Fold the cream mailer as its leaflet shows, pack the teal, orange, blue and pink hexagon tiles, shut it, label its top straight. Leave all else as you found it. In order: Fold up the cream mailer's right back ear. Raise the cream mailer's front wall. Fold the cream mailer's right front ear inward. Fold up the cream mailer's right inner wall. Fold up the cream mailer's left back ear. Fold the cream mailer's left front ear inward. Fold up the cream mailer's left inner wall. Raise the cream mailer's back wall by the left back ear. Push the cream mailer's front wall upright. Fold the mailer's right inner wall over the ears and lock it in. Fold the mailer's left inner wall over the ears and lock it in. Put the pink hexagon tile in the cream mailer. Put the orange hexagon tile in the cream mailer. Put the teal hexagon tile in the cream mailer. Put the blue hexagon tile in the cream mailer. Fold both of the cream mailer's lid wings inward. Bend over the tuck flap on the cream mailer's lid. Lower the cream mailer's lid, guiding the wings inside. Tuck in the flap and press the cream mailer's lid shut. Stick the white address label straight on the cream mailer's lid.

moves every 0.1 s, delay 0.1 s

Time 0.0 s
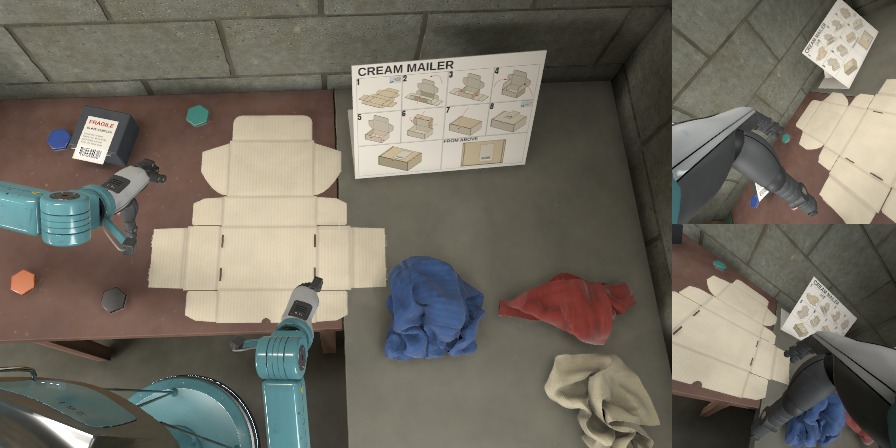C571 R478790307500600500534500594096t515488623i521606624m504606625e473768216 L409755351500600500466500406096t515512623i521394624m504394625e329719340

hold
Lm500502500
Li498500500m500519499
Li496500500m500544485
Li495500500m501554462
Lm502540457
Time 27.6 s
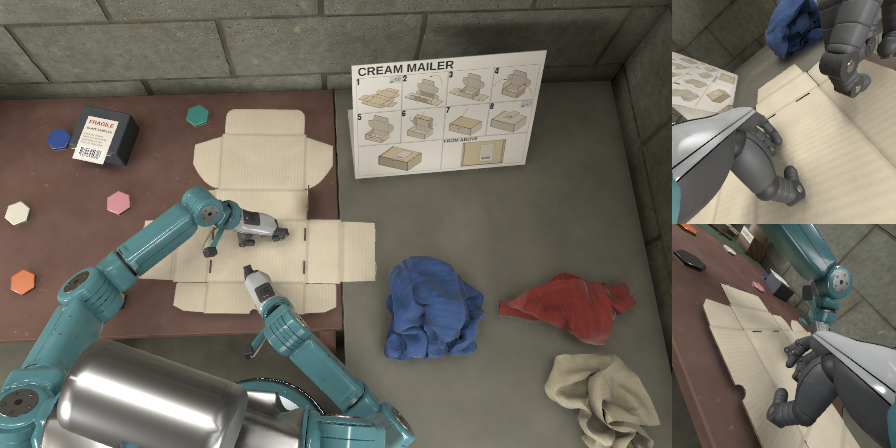C571 R452829330492599514453484587021t513523604i517575608m506544574e518812258 L452843360501599488401500484025t517481606i517426608m506457574e376788316

R499494517497491498500t503496502
R499497509498495499500 Lt502502502i499497503
hold
Li499496503
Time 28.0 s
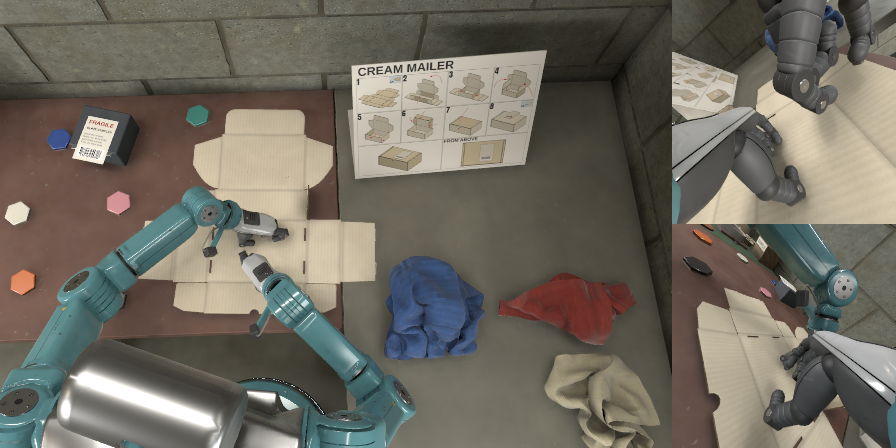C571 R452827335493599510444488582026t516519606i517575608m506544574e518810266 L452843360501599488401500484025t517481606i517426607m506457574e376788316

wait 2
Lt501502502i499495503
hold
R501500500 Lt501503502
hold
Li499494503
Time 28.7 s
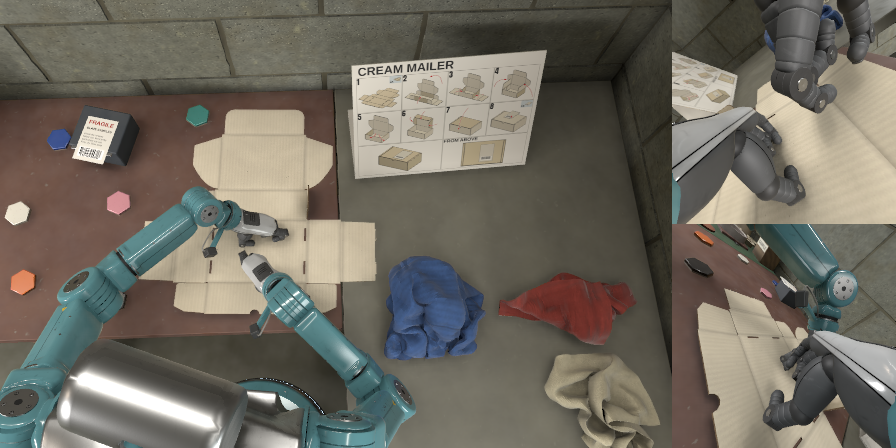C571 R452827334493599510444488582026t516519606i517575608m506544574e518810266 L452843360501599488401499484025t517481606i516426607m506457574e376788316

hold
R500501503500499500500
R499500511500492500500
R498499519501485499500 Lt501504502
R498500519501485499500 Li499494503
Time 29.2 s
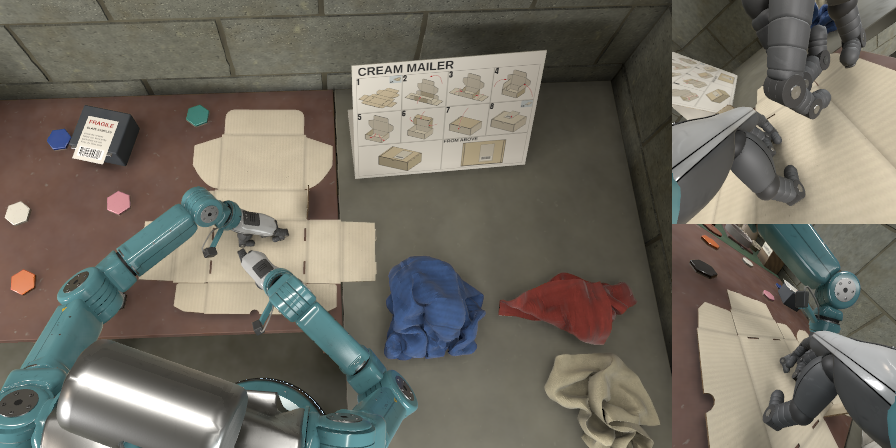C571 R451827338493599510435488575026t516519606i517575608m506544574e520808271 L452843360501599488401499484025t517480606i516426607m506457574e376788316

R498503513501488500500 Lt500505502
R499504509501490500500 Li499493503
R499505508501489500500
R499507510501486499500
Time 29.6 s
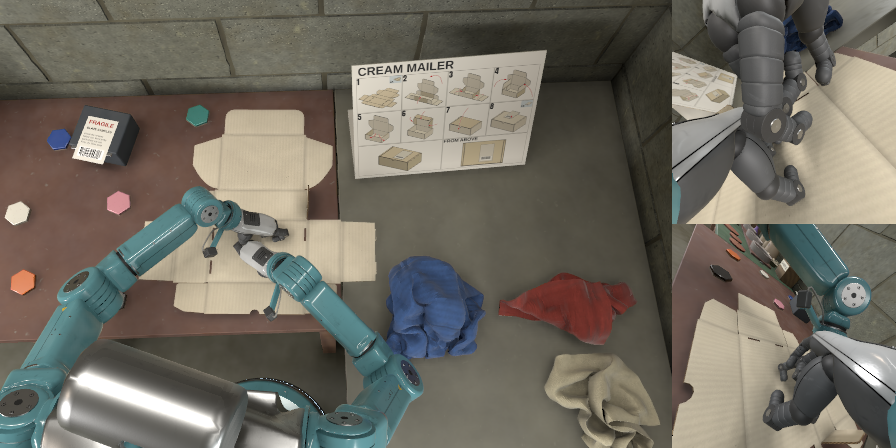C571 R451828343492599510423487562026t516519606i517575608m506544574e522805276 L452843360501599488401499484025t517480607i516425607m506457574e376788316

R499509512502484499500
R500509512502484499500 Lt500506502
R501508510502486500500 Li499493503
R500507507501489500500
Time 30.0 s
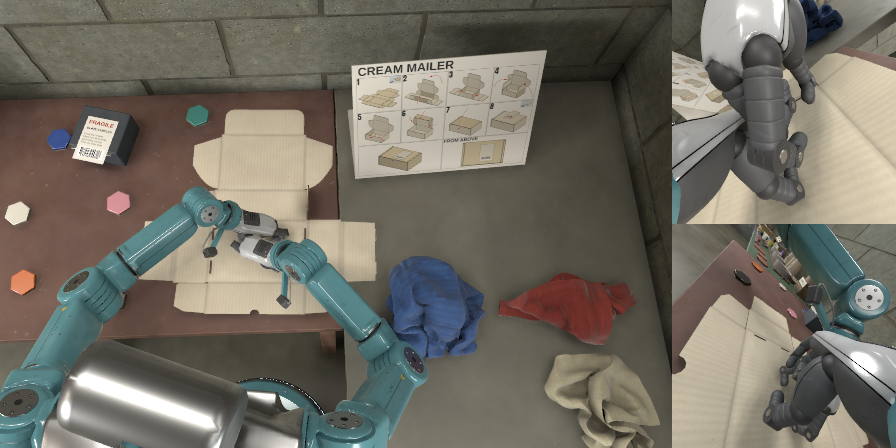C571 R451831347491599511412487545026t516519606i517575608m506544574e524802281 L452843360501599488401499484025t516480607i516425607m506457574e376788316

R500505505501493500500 L497514497t500507501
R500502503500497500500
R500500500500499500500 Li498493503
R500495490 Lt501507501
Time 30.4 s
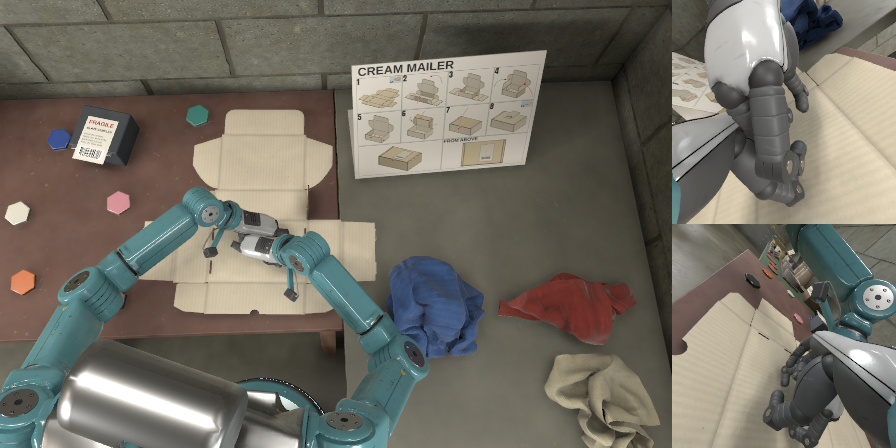C571 R450832348490599511408487537026t516519606i517575608m506544574e524800284 L452843360501599488401499485026t516481607i516425608m506457574e376787316

R500491479 Lt501504501i499496502
R500491472 Lt500501500i500501500
R500495471 Lt500498499i500504499m500500497
R499497471 Lt501496499i501505499
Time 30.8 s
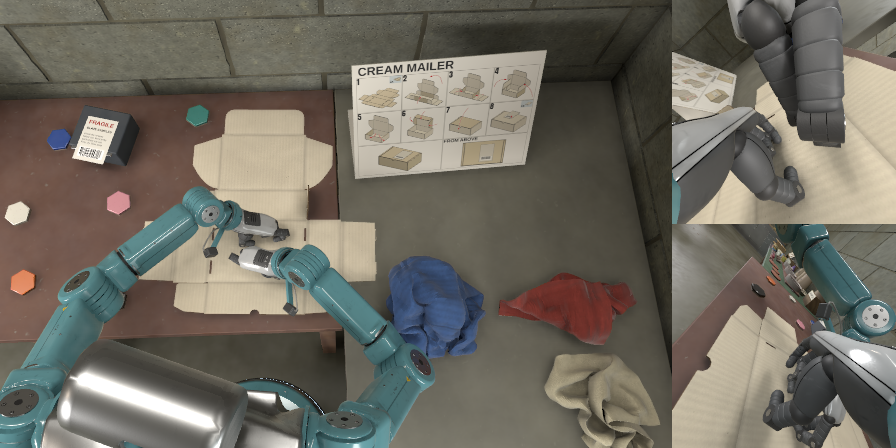C571 R450829337490599511408487537026t516519606i517575608m506544574e528802278 L452843359500599488401499485025t516481606i516425607m506456574e376788316

R499496473 Lt500497500m500500497
R500488478 Li500501501m500500497
R504482483499500499500t500502500i500497499 Lt501500501i500499501m500500497
R522487483497498497500t501508501i501491500 Lm500500497
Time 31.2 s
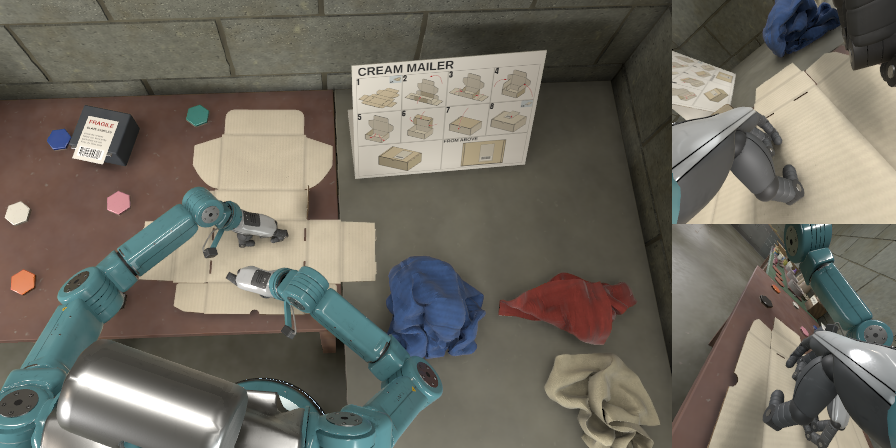C571 R450824327491599511408487537025t516519606i517575608m506544574e531802274 L452844359500599488401498484022t516479605i517428606m506456569e376788316

R541498482496496494500t501506500i500498499 Lt500501501i499498501m500500499
R551505482496495493500t501506499i501494498m500500498 Lm500500501
R553509484496495493500t500499500i500496500m501500500 Lm500500502
R552514491495495492500t500501500m500500501 Lm500500502
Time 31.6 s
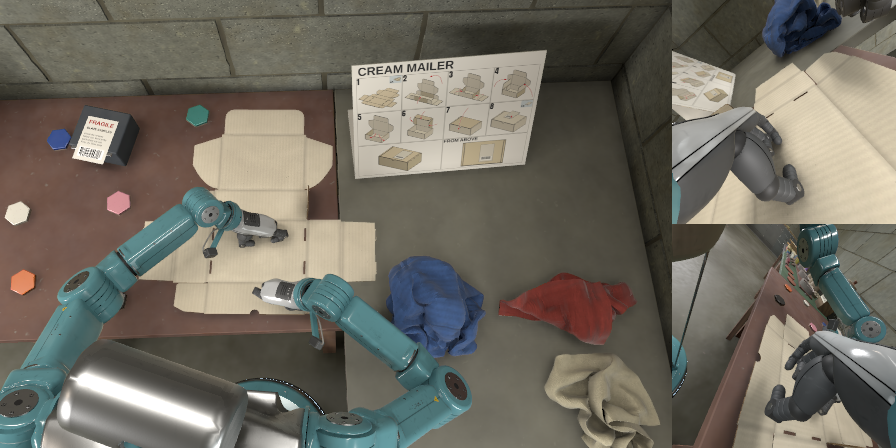C571 R470824319499600506405498531014t517526606i517567606m506544573e547793266 L452844359500599488401498485022t516479605i517428606m506456569e376788316

R551519497495495492500i500498501m500500501 Lt500502501i499497502m500500502
R550522500495495493500t500503500 Lm500500502
R549525501496495493500t500503499i501496499m500500499 Lm500500502
R546528505496495492500t501509497i502490496m500500497
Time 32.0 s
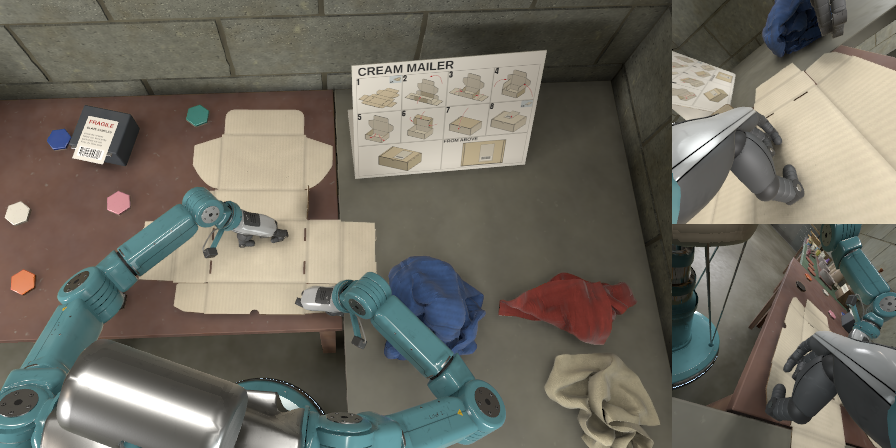C571 R490832317509600500403508525012t517527606i517565607m506543574e555786261 L452844359500599488401498485022t516479605i517428606m506457571e376788316

R540530507496496492500t500501500i500499500m499500500
R523520505497497495500i499504501m500500501 Lm500500501
R508508502i499506502
hold
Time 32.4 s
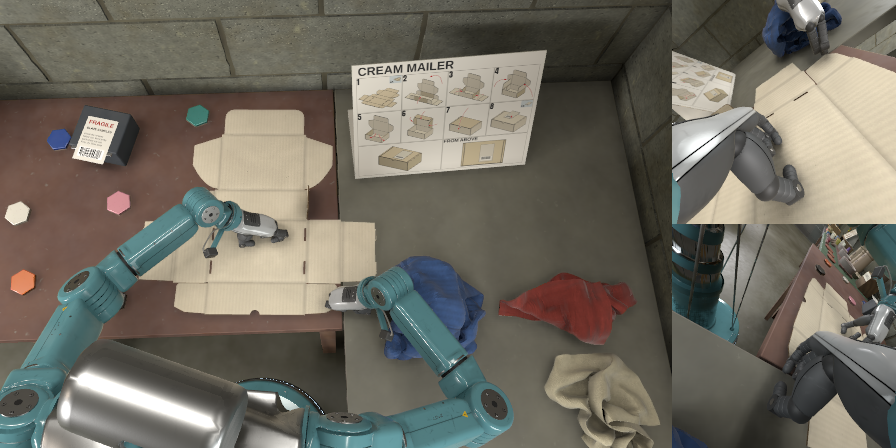C571 R503841319517599496403517519009t517530606i518563607m506543574e558782260 L452844359500599488401498485022t516480605i517428606m506457573e376788316

Ri499502501
R498500500500501500500t500497500i499505501
R490495496502507502500t499491501i498512501
R482489491504513504500t499490501i498514500
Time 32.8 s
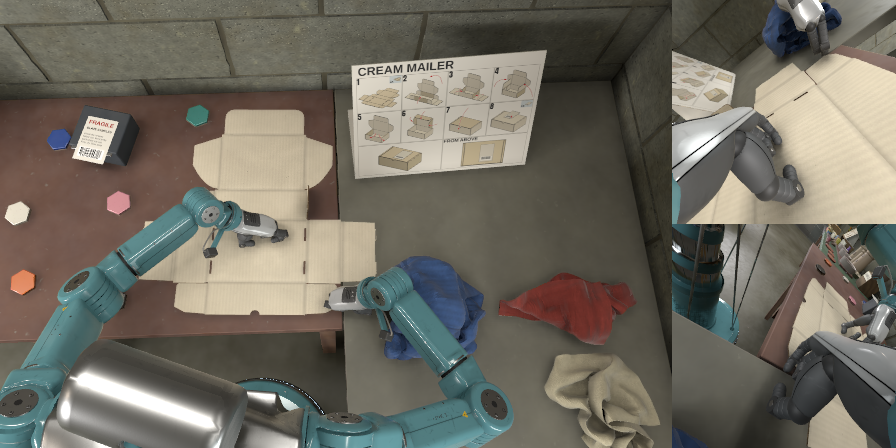C571 R502840318516599497404516523016t517526606i517570608m506543574e558782259 L452844359500599488401498485022t516480605i517428606m506457573e376787316

R475489490504516505500i499507500
R472493494504516506500t500497500i500500499
R470496498504516506500
R470498499504516506500
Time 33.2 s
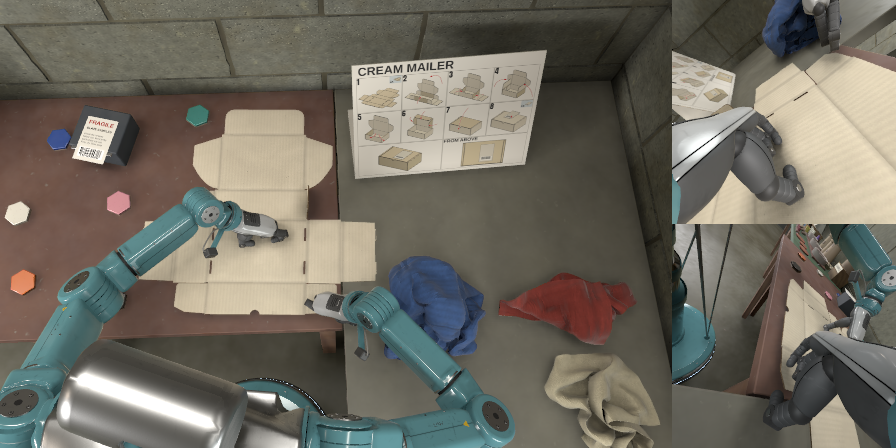C571 R490837315508600501411507546026t516519607i516576607m506543574e557785254 L452844359500599488401498485022t516480605i517428606m506457573e376787316

R470500500504516505500
R470500502504516505500e476528488
R471501502504516506500
R471501502504516506500
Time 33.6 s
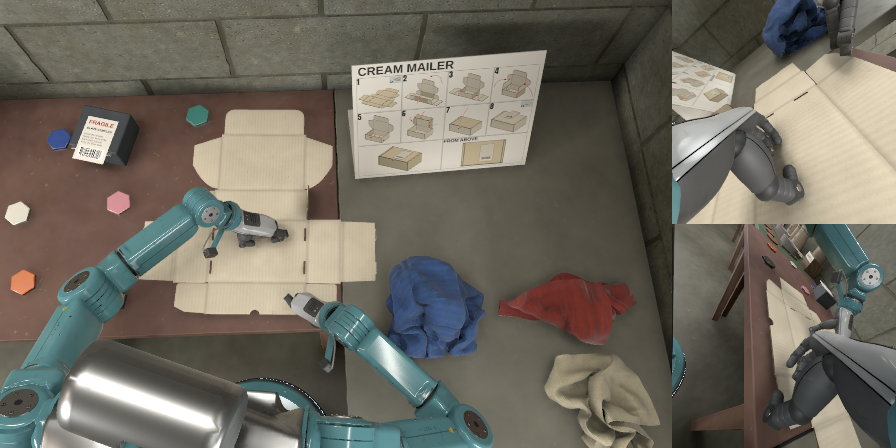C571 R477837315500600506425497566026t516519607i516575607m506543574e547796249 L452844359500599488401498485022t516480605i517428606m506457573e376787316

R471502502504516505500
R471503502504516505500
R472505503504516505500
R473507504504516505500
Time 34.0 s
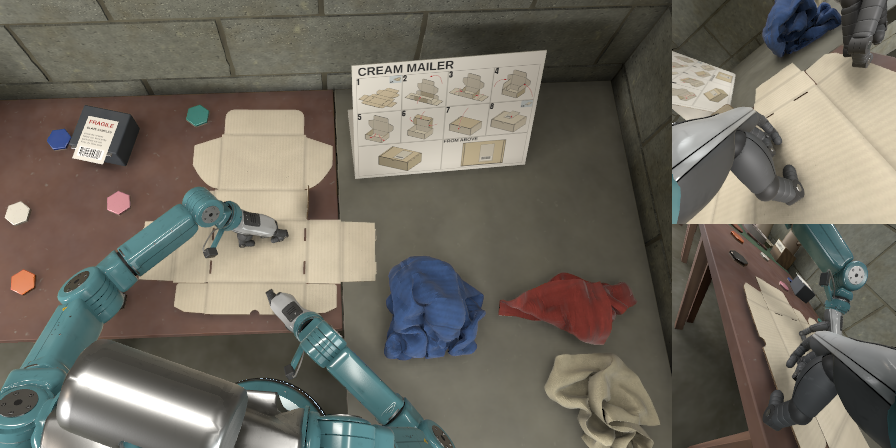C571 R464838316495599512443487581026t516519607i516575607m506543574e532807242 L452844359500599488401498485022t516480606i517428606m506457573e376787316

R473508505505516505500
R475509505505515504500
R484511506503509502500
R493512508501503501500
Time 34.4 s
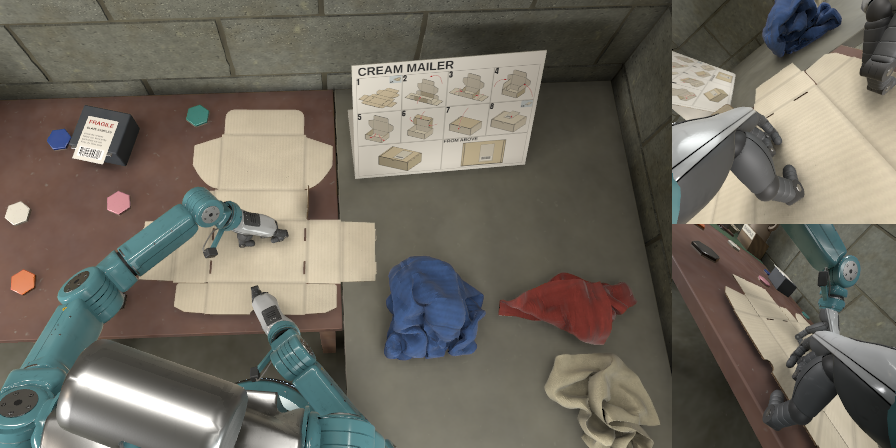C571 R454841318492598519461479590026t516519607i516575607m506543574e515813234 L452844359500599488401498485022t516479605i517428606m506457573e376787316

R499508510
R500503511
R501501510
R501498506
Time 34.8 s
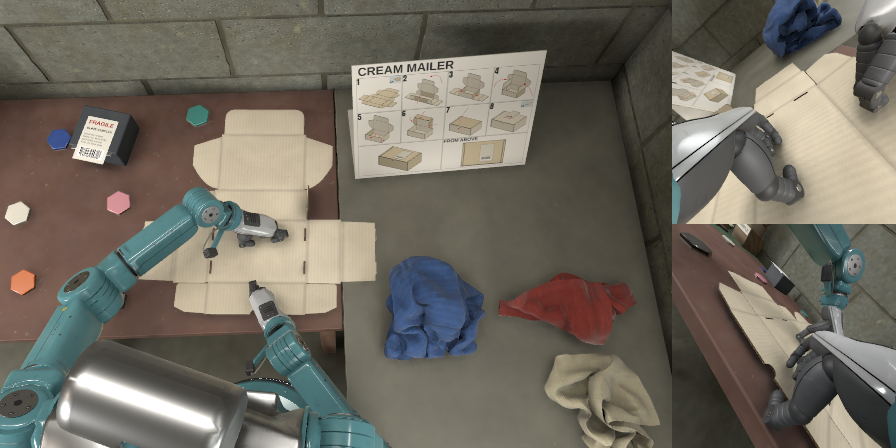C571 R453843322492598519462479590026t517519606i516575607m506543574e514813237 L452844359500599488401498484022t516480606i517428606m506457573e376787316

R501495505500499500500
R501491505500498500500
R501489505500498500500
R500487506500497500500
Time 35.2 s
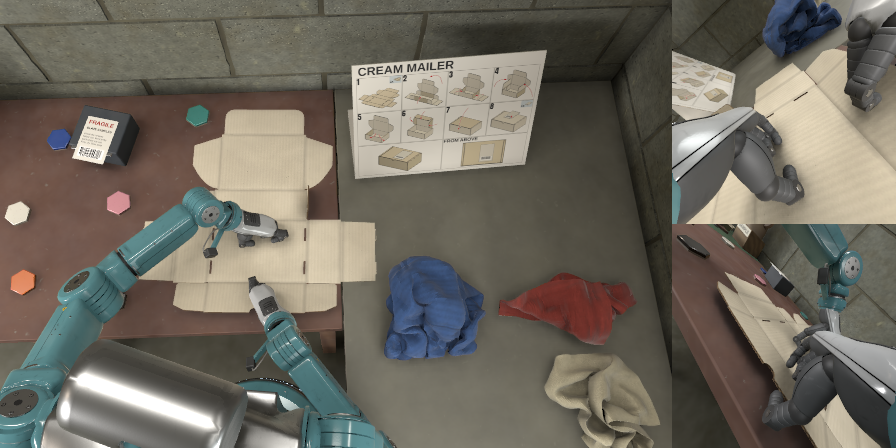C571 R453839323491598519460479589026t517518607i516575607m506543574e514814240 L452844359500599488401498485022t516480606i517428606m506457573e376787316

R500486508500496500500t499500499
R499486509500496500500
R499487511500496500500t498501499
R500487511500495500500t499502499
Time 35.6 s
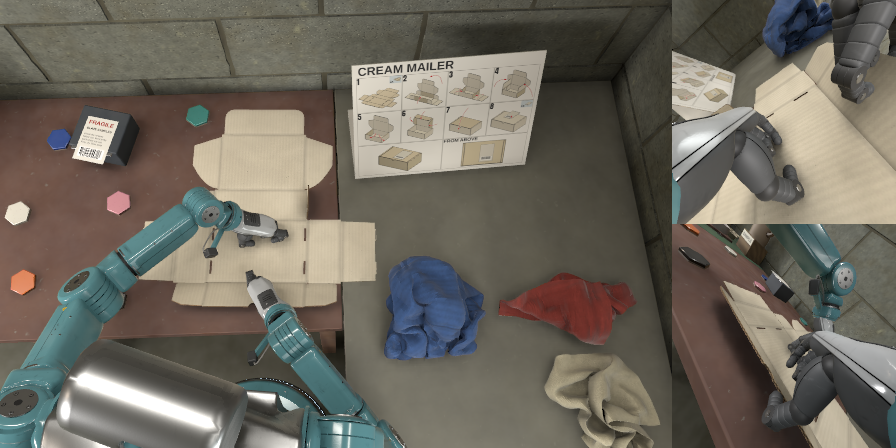C571 R453834326490598519455479587027t517517607i516575607m506543574e516813246 L452844359500599488401498484022t516480606i517428606m506457573e376787316

R500492508
R500497505t499502498
Rt498502498
hold
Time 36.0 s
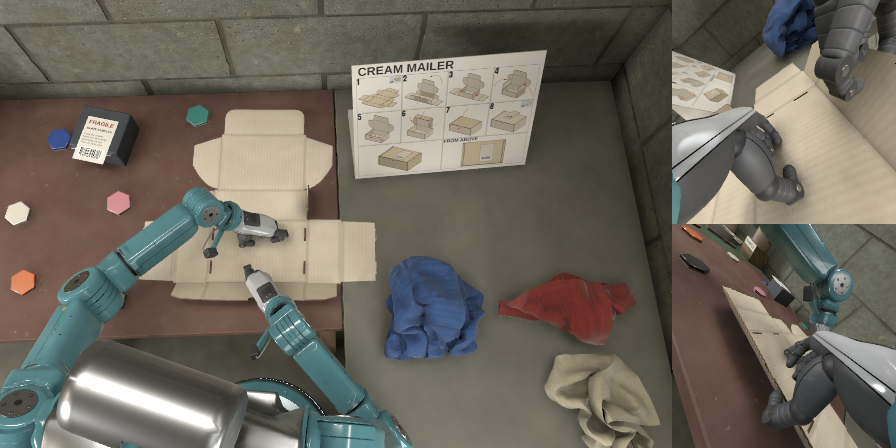C571 R453832328490598519452479585026t517518606i516575607m506543574e516813249 L452844359500599488401498484022t516480606i517428606m506457573e376787316

Rt499501499
hold
hold
R500498508499497500500 L498512499497500500500
R499497514498494499500 L498512499495500500500
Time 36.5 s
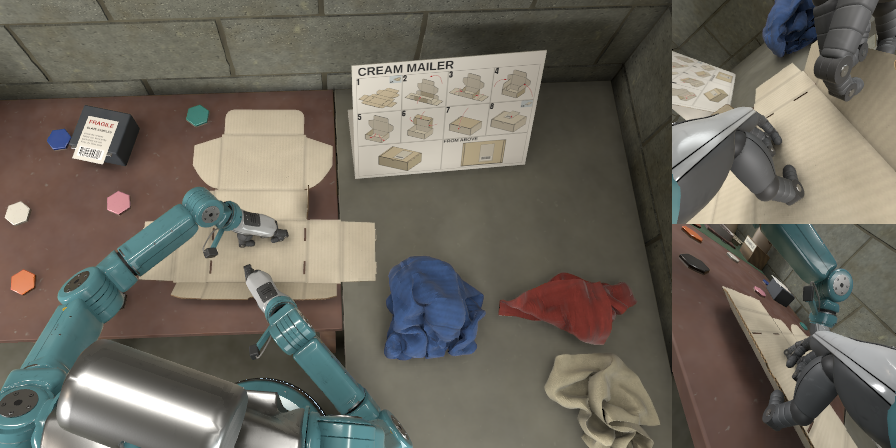C571 R453831329490598518451479585026t517519606i516575607m506543574e517813250 L452844359500599487401498485022t516480606i517428606m506457573e377787316

R498496518496490498500 L498511500495500500500
R498495520496487497500 L498511501495499500500
R498495521496485497500 L498511501495499500500
R497497521496484497500 L497511501494500500500
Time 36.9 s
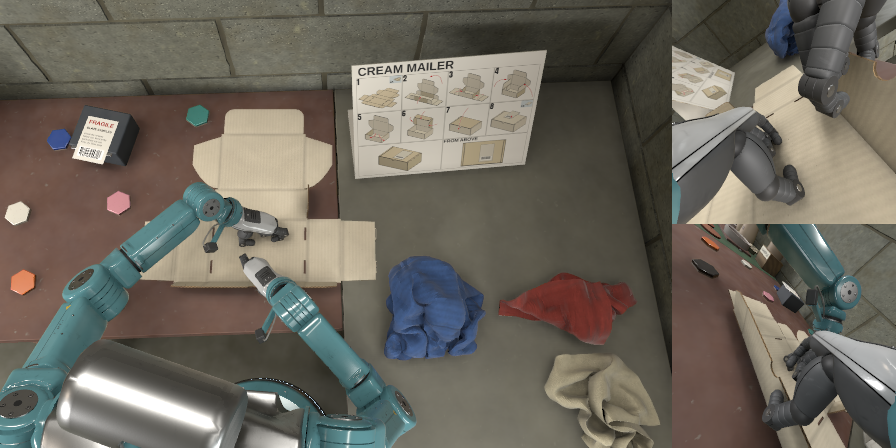C571 R452829336491599512436485576026t517519606i516575607m506543574e519810265 L452844360500598481401497484023t516480606i517428606m506457573e380786317

R498500521499482497500 L497510501494500501500
R499502521501481498500t499501500 L497510501495500501500
R499504519502482499500
R499506516502482499500
